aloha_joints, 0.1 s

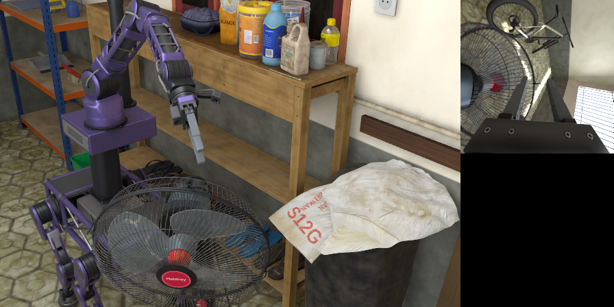R joints -15 40 -35 73 19 13 102, 798 -135 1138, 82 -31 -49, 40 -31 86, 40. Torso joints 86. Camera 1659 -744 1676, -69 56 -46, 63 78 0
[-0.254, 0.693, -0.603, 1.277, 0.329, 0.228, 1.784, 0.50, 0.086]

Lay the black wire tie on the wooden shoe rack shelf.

[-0.271, 0.775, -0.683, 1.205, 0.364, 0.230, 1.881, 0.50, 0.086]
